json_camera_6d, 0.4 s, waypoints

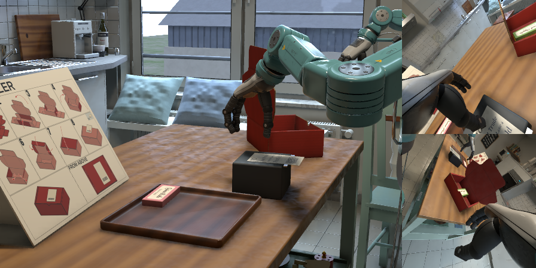R 478 -174 1895, -9 93 35, -87 10 -48, 55, tips 15 12 125, 21 81 126, 4 82 125. L 113 -11 1333, 0 98 21, 76 14 -64, 73, tips 15 -3 124, 22 -91 125, 4 -90 125. Base. Camera 1253, 0 -98 -21
{"right": {"position": [0.478, -0.174, 1.895], "rotation": [0.483, 0.349, -0.803, -0.871, 0.100, -0.480], "gripper": 0.055, "thumb": [0.015, 0.012, 0.125], "index": [0.021, 0.081, 0.126], "middle": [0.004, 0.082, 0.125]}, "left": {"position": [0.113, -0.011, 1.333], "rotation": [0.654, -0.162, 0.739, 0.757, 0.136, -0.639], "gripper": 0.073, "thumb": [0.015, -0.003, 0.124], "index": [0.022, -0.091, 0.125], "middle": [0.004, -0.090, 0.125]}, "base": [0.000, 0.000, 0.000]}

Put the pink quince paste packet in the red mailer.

{"right": {"position": [0.478, -0.174, 1.895], "rotation": [0.483, 0.349, -0.803, -0.871, 0.101, -0.480], "gripper": 0.055, "thumb": [0.015, 0.012, 0.125], "index": [0.021, 0.082, 0.126], "middle": [0.004, 0.082, 0.125]}, "left": {"position": [-0.010, 0.009, 1.253], "rotation": [0.427, -0.194, 0.883, 0.904, 0.094, -0.417], "gripper": 0.073, "thumb": [0.015, -0.003, 0.124], "index": [0.022, -0.090, 0.125], "middle": [0.004, -0.090, 0.125]}, "base": [0.000, 0.000, 0.000]}
